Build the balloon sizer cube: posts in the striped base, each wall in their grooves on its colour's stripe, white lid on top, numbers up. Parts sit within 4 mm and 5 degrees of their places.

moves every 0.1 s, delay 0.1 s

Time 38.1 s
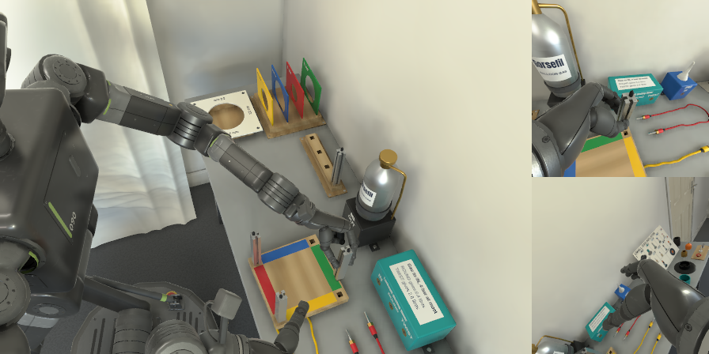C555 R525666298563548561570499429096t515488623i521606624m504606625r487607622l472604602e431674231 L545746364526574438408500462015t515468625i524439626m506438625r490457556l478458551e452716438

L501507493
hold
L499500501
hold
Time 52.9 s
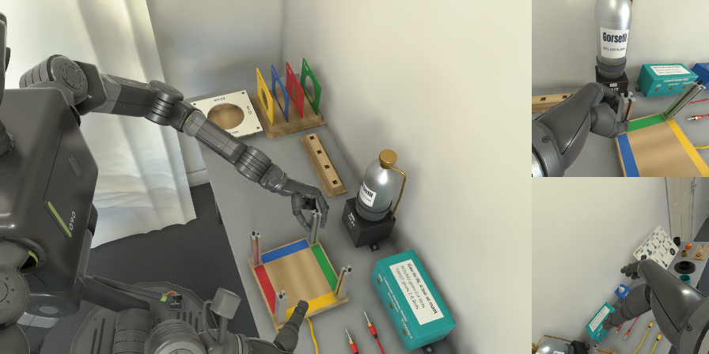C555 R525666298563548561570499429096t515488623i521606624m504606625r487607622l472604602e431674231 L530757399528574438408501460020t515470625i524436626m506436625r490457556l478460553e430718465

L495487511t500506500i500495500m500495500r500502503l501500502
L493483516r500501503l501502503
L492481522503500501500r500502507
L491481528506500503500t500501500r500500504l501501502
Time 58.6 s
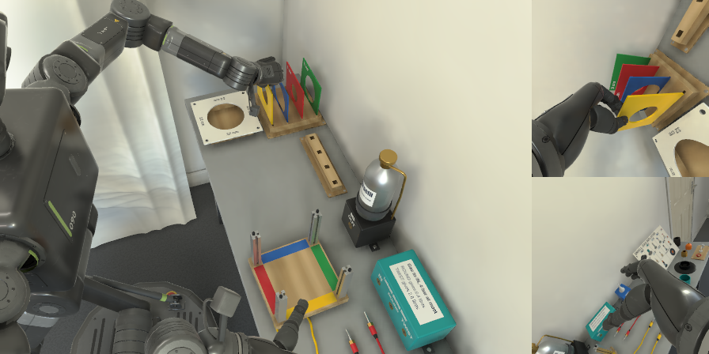C555 R525666299563548561570499429096t515488623i521606624m504606625r487607622l472604602e431674231 L498740513481577561405503468000t515461624i524448626m507446625r490460562l479461556e411678496

L503471471501508498500r500500497l500500498
L504472461501511497500
L504472453500513496500t503485495i499508497r500499497l500500498
L504472450500514495500
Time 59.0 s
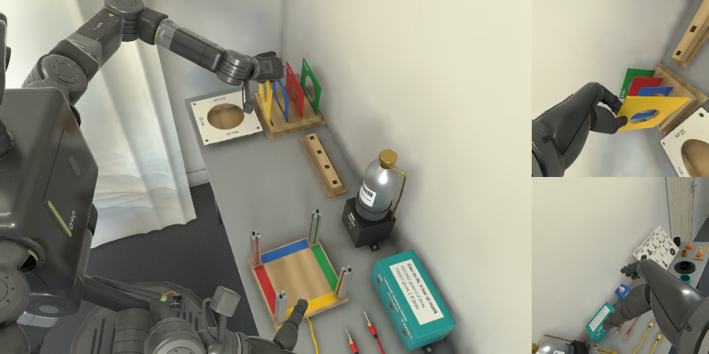C555 R525666299563548561570499429096t515488623i521606624m504606625r487607622l472604602e431674231 L500729501493577564402507480000t514461624i523448626m506446625r491460559l479460553e409675497

L505473448500515495500
L505473448500516495500r499499499l500499499e506497499
L505473449500516496500
L505474449500515496500
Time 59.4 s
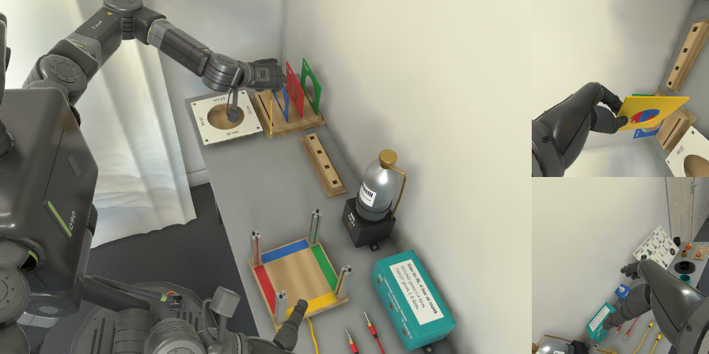C555 R525666299563548561570499429096t515488623i521606624m504606625r487607622l472604602e431674231 L503718479512576564401514502000t515461625i525448626m506446625r490459557l479460552e411674497

L505474448499515495500r500498499l500499499
L505473448498515495500
L505473450498515496500
L505474450498516496500
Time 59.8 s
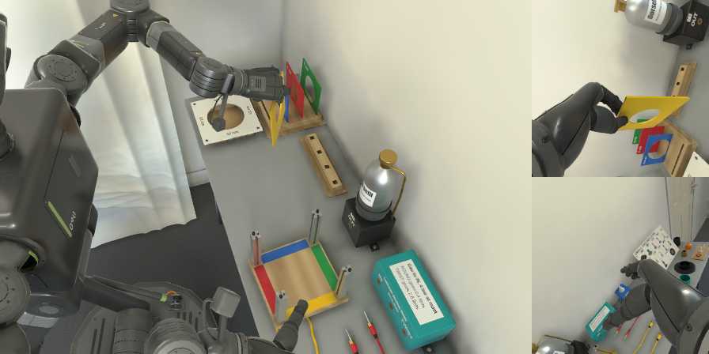C555 R525666299563548561570499429096t515488623i521606624m504606625r487607622l472604602e431674231 L506707458530576558405521523000t515461625i525448626m506446625r490457556l478458551e417676495

L505477449498516495500
L505480447498516495500e525505489
L506485446498515495500
L506491445498515496500
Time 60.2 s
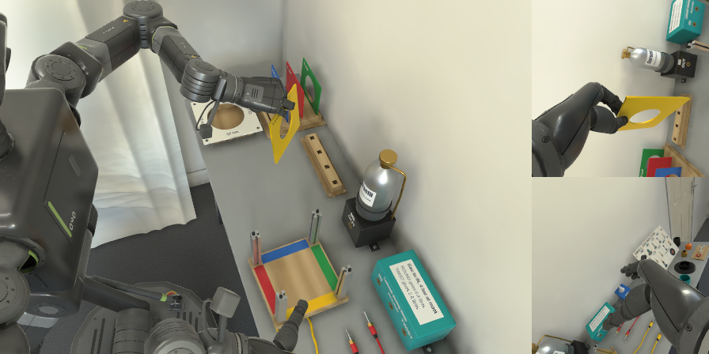C555 R525666299563548561570499429096t515488623i521606624m504606625r487607622l472604602e431674231 L509698436547574548414527543000t515461625i525448626m506446625r490457556l478458551e427679491

L506496444497516496500
L506498444497516496500
L507499445497516496500e526512478
L506500445497515496500e526511477
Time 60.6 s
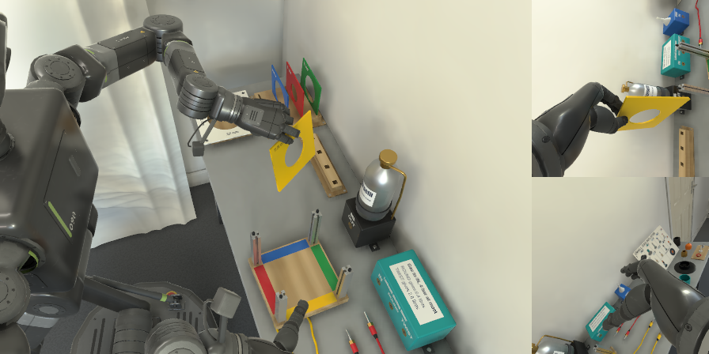C555 R525666299563548561570499429096t515488623i521606624m504606625r487607622l472604602e431674231 L513697412560573533427533559000t515461625i525448626m506446625r490457556l478458551e439685482

L506499445496515496500
L506501445496516497500
L507502446496516497500
L506506447496516497500
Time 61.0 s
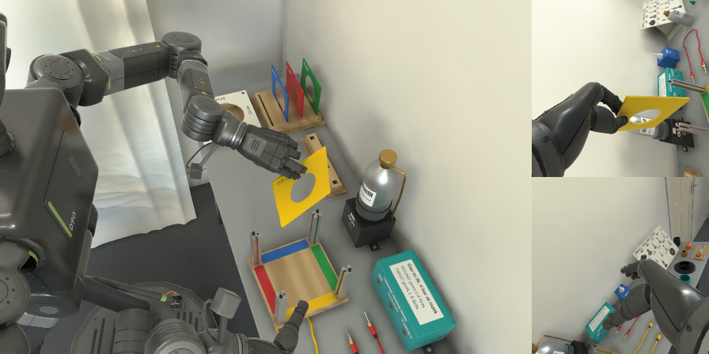C555 R525666298563548561570499429096t515488623i521606624m504606625r487607622l472604602e431674231 L517697389569571516443540572000t515461625i525448626m506446625r490457556l478458551e449690472

L505511450495515497500e514513476
L505516455495514497500e510513479
L504519464496511498500
L503519475497509498500
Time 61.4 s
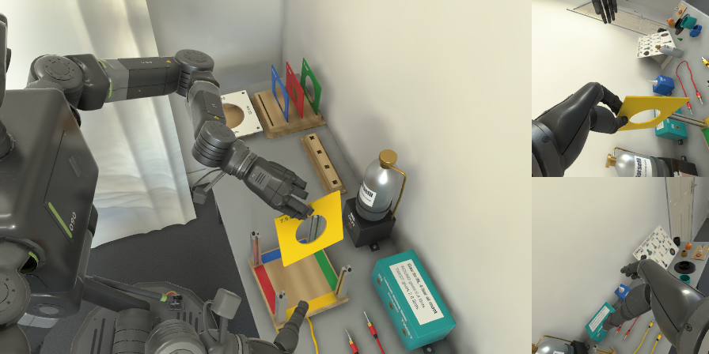C555 R525666298563548561570499429096t515488623i521606624m504606625r487607622l472604602e431674231 L520702368573568497460546580000t515461625i525448626m506446625r490457556l478458551e454695462

L501516486
L500510494499503499500
L499504499
hold
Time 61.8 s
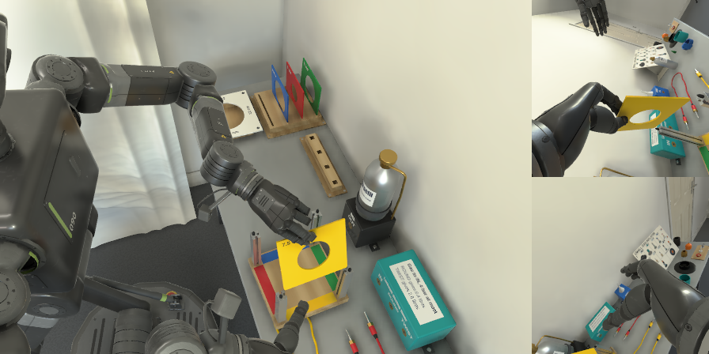C555 R525666298563548561570499429096t515488623i521606624m504606625r487607622l472604602e432674231 L521708361574567491466548581000t515461625i525448626m506446625r490457556l478458551e454699460

hold
L499499501
Lt504485495i497509497
hold
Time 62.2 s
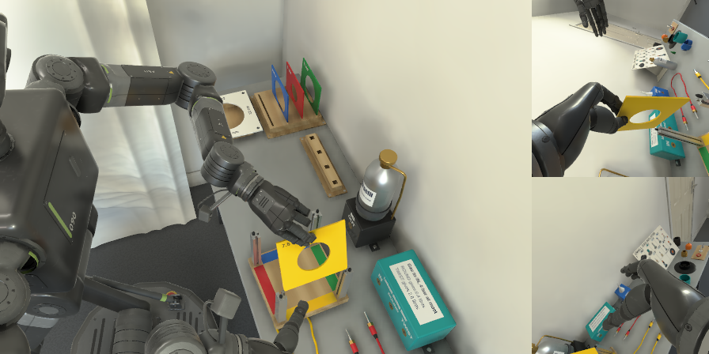C555 R525666298563548561570499429096t515488623i521606624m504606625r487607622l472604602e431674231 L521708361574567491466548581000t515461625i525448626m506446625r490457556l478458551e454699460

hold
L499499503
hold
hold
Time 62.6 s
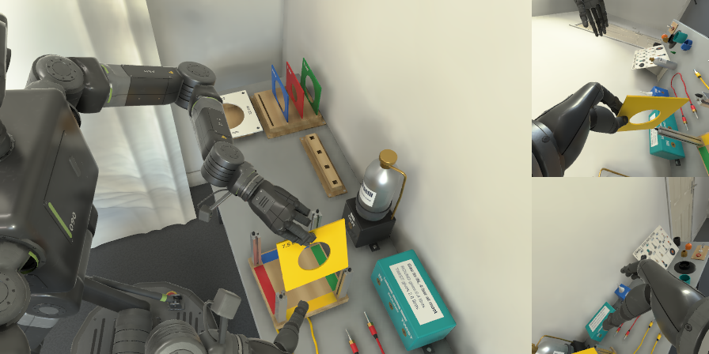C555 R525666298563548561570499429096t515488623i521606624m504606625r487607622l472604602e431674231 L521708362574567491466548581000t515461625i524448626m506446625r490457556l478458551e454699461

hold
Lt503485495i497509496l501501502
hold
hold
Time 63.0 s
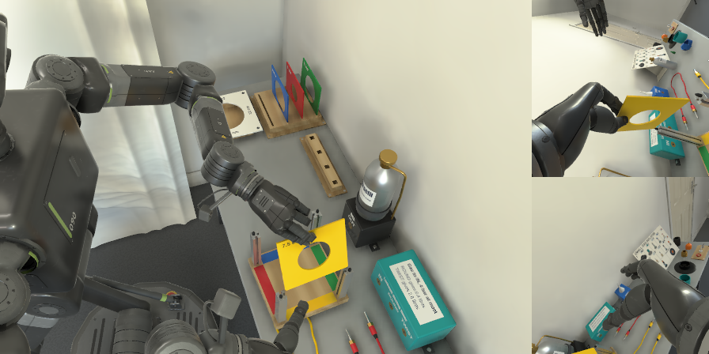C555 R525666298563548561570499429096t515488623i521606624m504606625r487607622l472604602e431674231 L521708362574567491466548581000t515461625i524448626m506446625r490457556l479459552e454699460

Li498507497l501501501
hold
Ll501501501
hold
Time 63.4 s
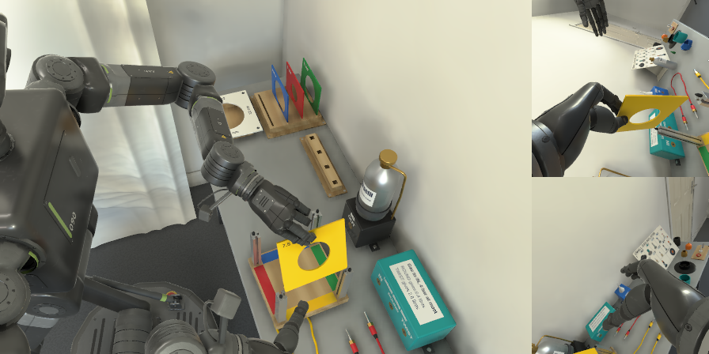C555 R525666298563548561570499429096t515488623i521606624m504606625r487607622l472604602e431674231 L521708362574567491466548581000t515461625i524447626m506446625r490457556l479460553e454699460

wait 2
L499501502499501501500
L500503503499501502500
L500505503499501502500
L499506501
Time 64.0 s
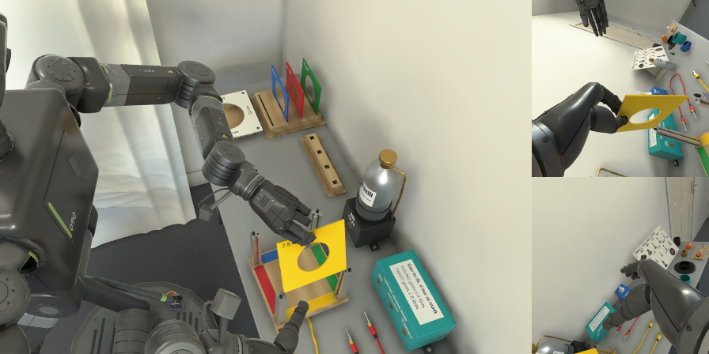C555 R525666298563548561570499429096t515488623i521606624m504606625r487607622l472604602e431674231 L521709362572568490466548581000t515461625i524447626m506446625r490457556l479460553e453699461

L499506501
L499505501
L500503502
L501501502
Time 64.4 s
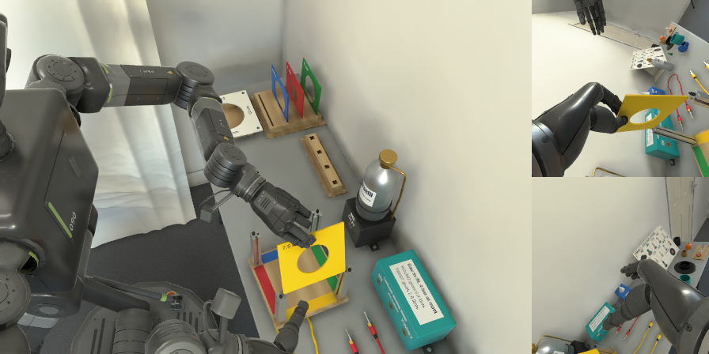C555 R525666298563548561570499429096t515488623i521606624m504606625r487607622l472604602e431674231 L521712362572569489466548581000t515461625i524447626m506446625r490457556l479460553e452700461

L501500501502500500500
L500500498503500500500
L499499495505500500500
L500498493508500501500
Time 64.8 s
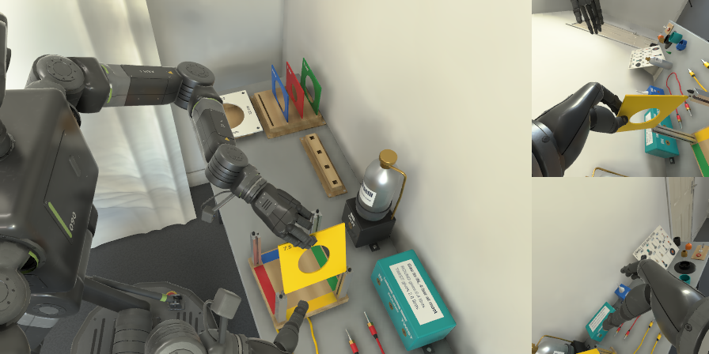C555 R525666298563548561570499429096t515488623i521606624m504606625r487607622l472604602e431674231 L521713362572569491466545583000t515461625i524447626m506446625r490457556l479460553e454699460

L502496489511500503500
L504497485514500505500
L505497483516500506500
L506498483516500507500
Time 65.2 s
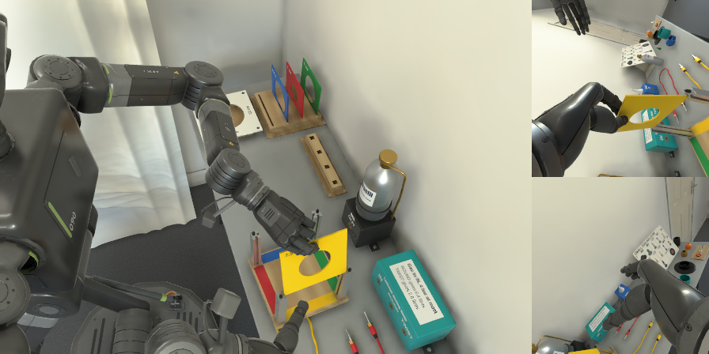C555 R525666298563548561570499429096t515488623i521606624m504606625r487607622l472604602e431674231 L523712357568573503464529589000t515461625i524447626m506446625r490457556l479460553e463691451

L505498485514500506500
L503499488512500505500
L501499494
hold
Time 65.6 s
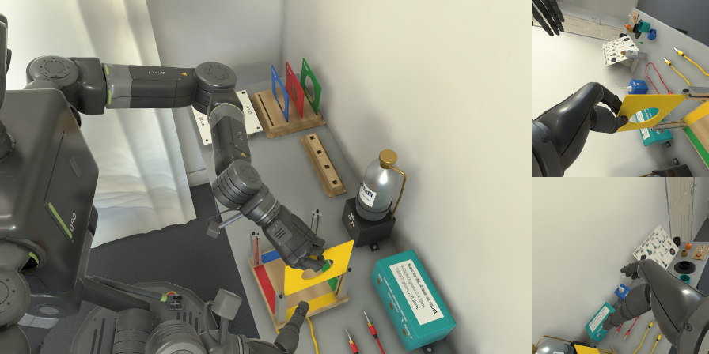C555 R525666298563548561570499429096t515488623i521606624m504606625r487607622l472604602e432674231 L525712351562577518463508592000t515461625i524447626m506446625r490457556l479460553e470684442

L499498502500500500500
hold
hold
L499499500
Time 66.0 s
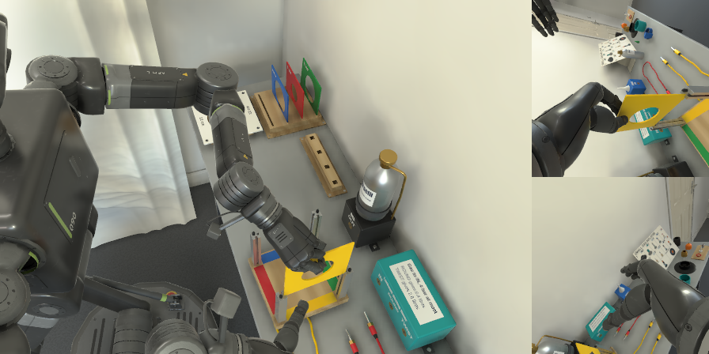C555 R525666299563548561570499429096t515488623i521606624m504606625r487607622l472604602e432674231 L525712351562577518463508593000t515461625i524447626m506446625r490457556l479460553e470684442

hold
L499499500
L499499500
hold
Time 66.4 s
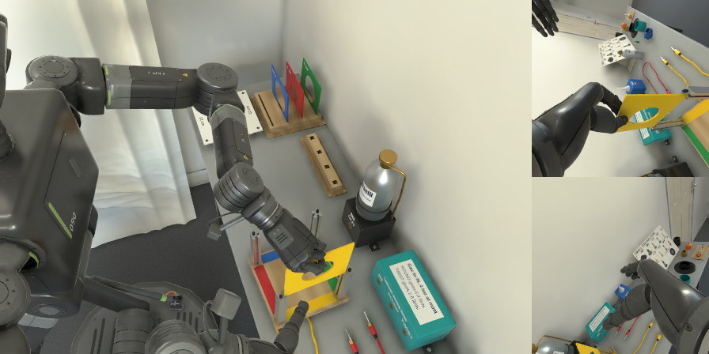C555 R525666298563548561570499429096t515488623i521606624m504606625r487607622l472604602e432674231 L525712351562577518463508593000t515461625i524447626m506446625r490457556l479460553e470684441

hold
L499507501e500500499
L499517501
L499527501
L498533501
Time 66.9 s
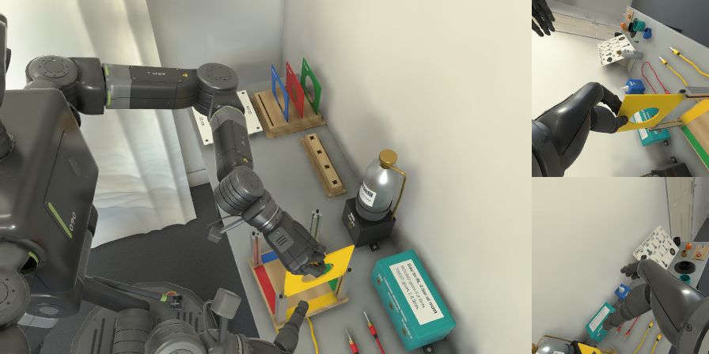C555 R525666298563548561570499429096t515488623i521606624m504606625r487607622l472604602e432674231 L525717351562577518463508593000t515461625i524447626m506446625r490457556l479460553e469687441

L498536501
L498537501
L499535501
L499532501
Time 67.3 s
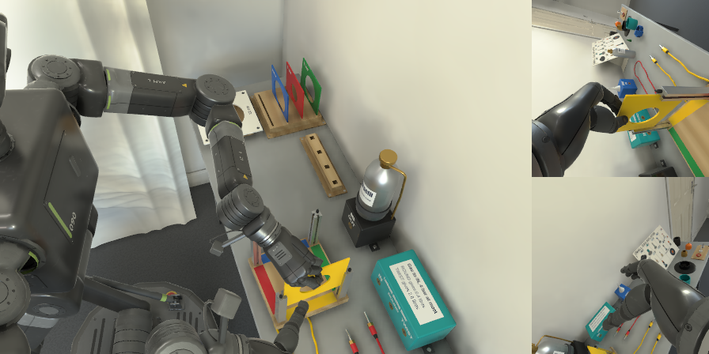C555 R525666298563548561570499429096t515488623i521606624m504606625r487607622l472604602e432674231 L525732351562577518463508593000t515461625i524447626m506446625r490457556l479460553e466695440

L499528501
L499522501e496509497
L499515500
L499510501
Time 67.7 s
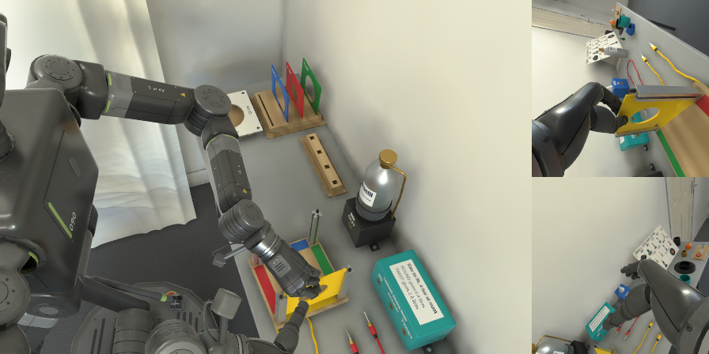C555 R525666298563548561570499429096t515488623i521606624m504606625r487607622l472604602e432674231 L525744351562577518463508593000t515461625i524447626m506446625r490457556l479460553e464700439

L499504501
L499501501
hold
hold
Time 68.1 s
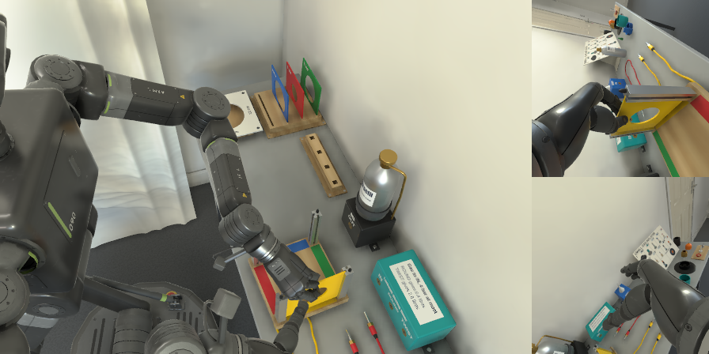C555 R525666298563548561570499429096t515488623i521606624m504606625r487607622l472604602e432674231 L525745351562577518463508593000t515461625i524447626m506446625r490457556l479461553e463701439

L499500501t502493498i499504499m500503499l500501501
L498499501t501500500i501500500m500501500l500500501
Lt500501500i500499500m500499500l500499500
L498498501t500501500i500498500m500498500l500499500
L495495500t500502500i500498500m500497500
L492491499t500502500i499497500m500497500
L489485500t500508499i499491499m500492499r500502503l500500502
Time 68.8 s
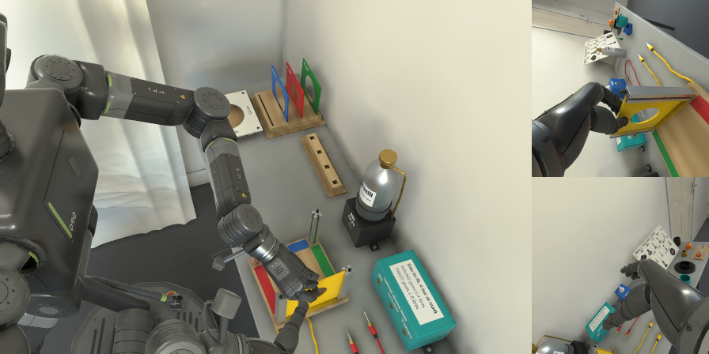C555 R525666298563548561570499429096t515488623i521606624m504606625r487607622l472604602e432674231 L524744350562577518463508593004t515464625i524445626m506443626r490457556l478460553e463700440

L487480502500498500500t500510499i500488499m500489499r500503504
L487476509500496500500m500491500r500502507
L488474518500493501500t500505500l501500502
L491475532499490502500r500501503
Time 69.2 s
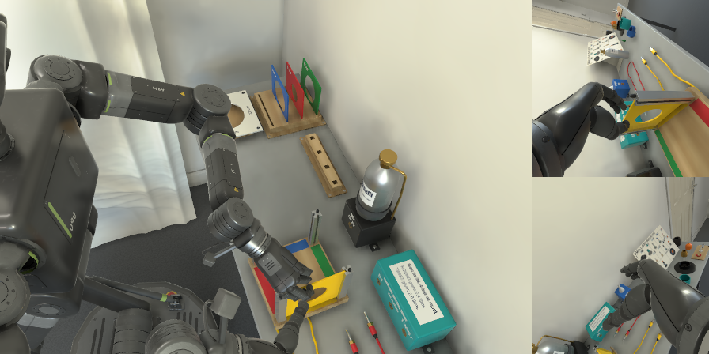C555 R525666298563548561570499429096t515488623i521606624m504606625r487607622l472604602e431674231 L519737352561577520460508591025t515473624i524433625m506433625r490460561l478460555e463698443

L494478541499488502500r500500502e495490526
L498483550499486503500r500500502l500500502e492490529
L499488553500485503500r500500502e489492530
L499494555499484503500r500500502l500500502e485494531
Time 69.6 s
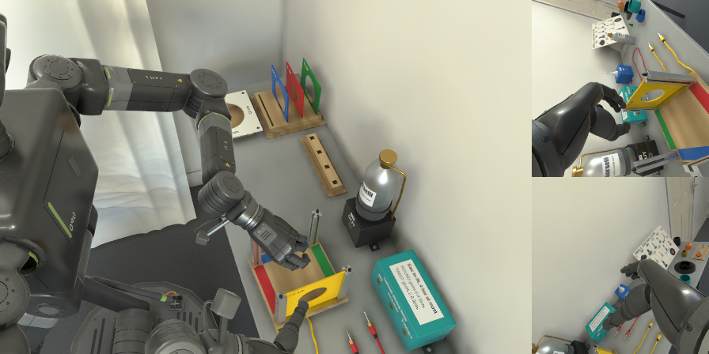C555 R525666299563548561570499429096t515488623i521606624m504606625r487607622l472604602e431674231 L517729370554579529444508582027t515474624i524432625m506432625r490460564l479460557e460695455

L499497556499484502500
L500498557499484502500
L500499557499485503500l500501501
L500499557499485503500
